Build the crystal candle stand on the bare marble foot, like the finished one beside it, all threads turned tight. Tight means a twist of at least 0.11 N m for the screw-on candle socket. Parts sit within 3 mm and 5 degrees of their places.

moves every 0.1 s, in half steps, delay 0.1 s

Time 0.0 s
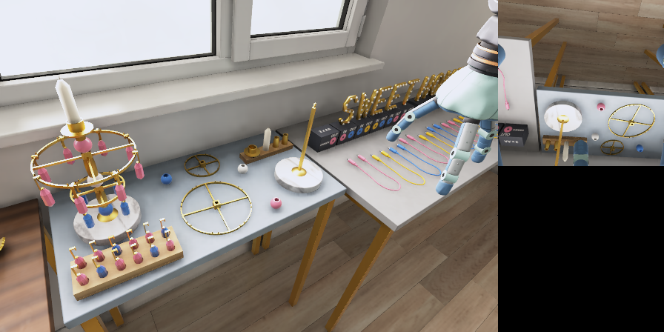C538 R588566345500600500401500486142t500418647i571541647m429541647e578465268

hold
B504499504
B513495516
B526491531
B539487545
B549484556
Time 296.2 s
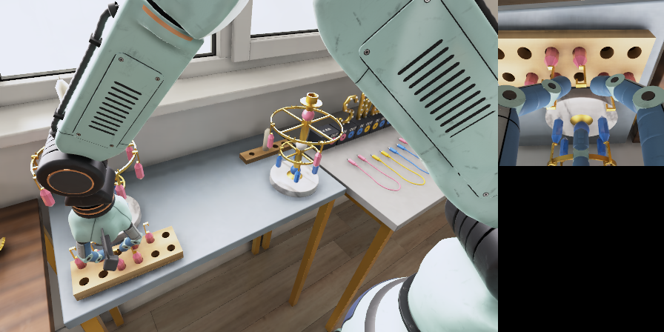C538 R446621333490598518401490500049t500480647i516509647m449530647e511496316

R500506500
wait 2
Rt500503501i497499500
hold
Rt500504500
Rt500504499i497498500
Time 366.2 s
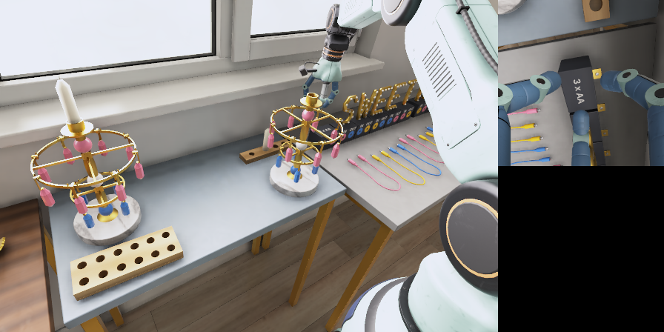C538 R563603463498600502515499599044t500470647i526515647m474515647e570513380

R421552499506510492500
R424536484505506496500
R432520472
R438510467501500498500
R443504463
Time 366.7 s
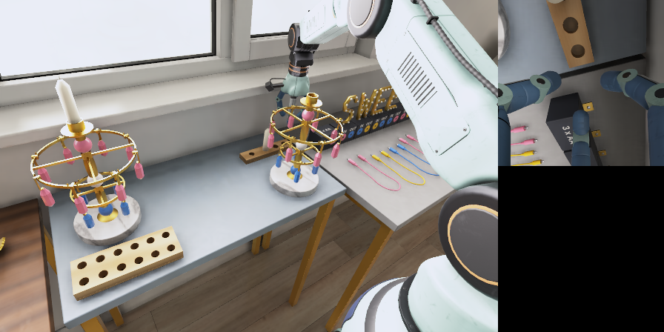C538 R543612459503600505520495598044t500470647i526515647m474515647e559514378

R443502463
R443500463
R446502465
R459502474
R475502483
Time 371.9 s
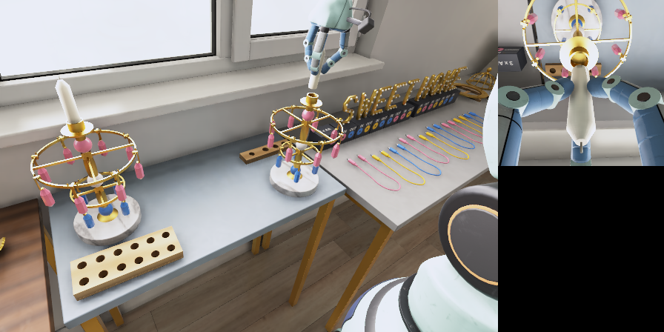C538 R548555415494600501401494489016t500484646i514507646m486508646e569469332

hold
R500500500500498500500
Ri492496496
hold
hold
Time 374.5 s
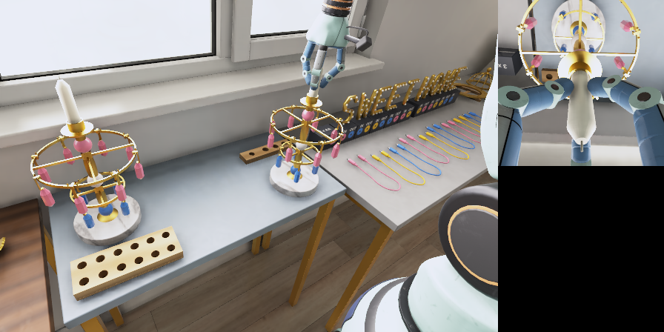C538 R549563414496600501401496486018t500483647i515508647m485509647e568470334

R500498500t500496500i503502500m496502500
R500490500t500489499i510506499m491505499
R500478500t500479500i519511500m482510500
R500458500t500483500i516510500
R502440497
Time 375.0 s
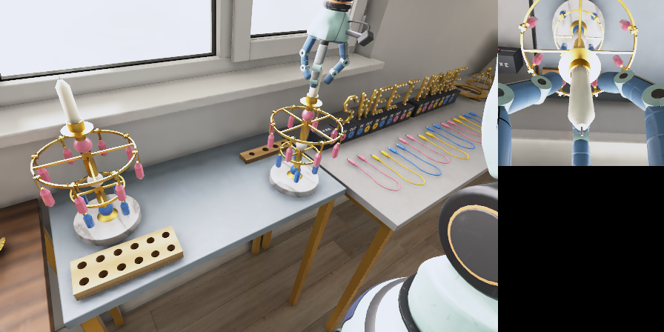C538 R549558414496600501401496486053t500464646i530517647m471517647e568469333

R506432480
R511436459t500499500
R520454429
R527472407
R527482412
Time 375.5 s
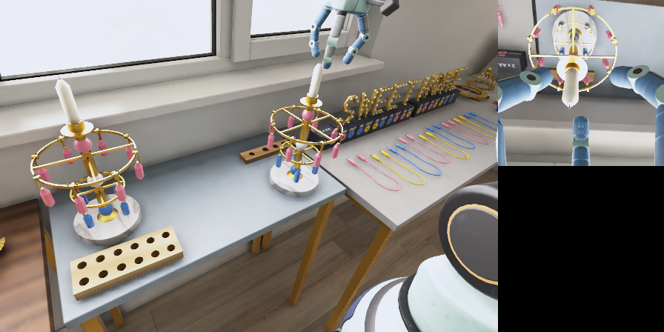C538 R553544400496600502401496486062t500461646i534520647m466519647e572464316

R521488427
R514492451
R508494471
R504498488
R501500496
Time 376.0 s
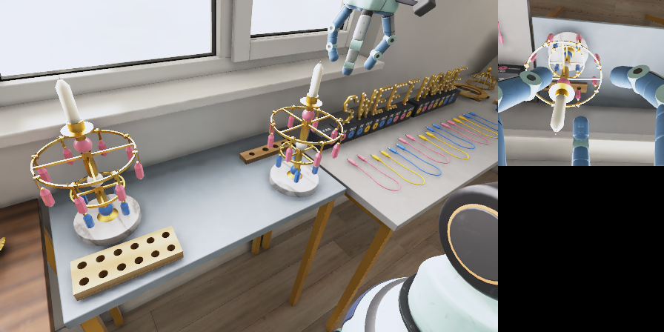C538 R556542388496600501401496486062t500461646i534520647m466519647e574462304

hold
hold
hold
hold
hold
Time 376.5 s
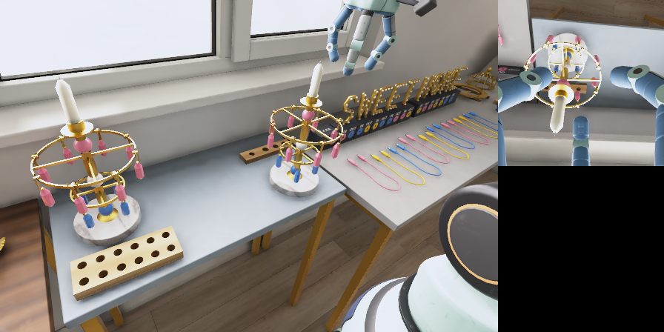C538 R556542388496600501401496486062t500461646i534520647m466519647e574462304

hold
hold
hold
hold
hold
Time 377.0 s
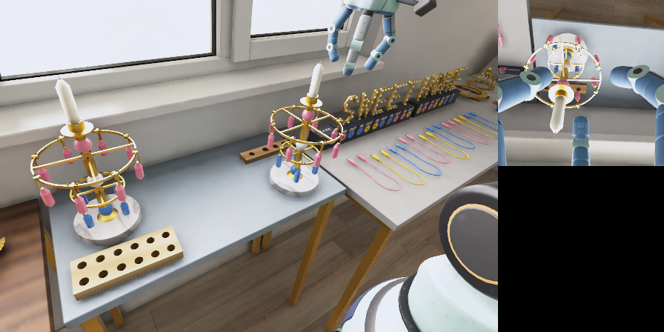C538 R556542388496600501401496486062t500461646i534520647m466519647e574462304

done
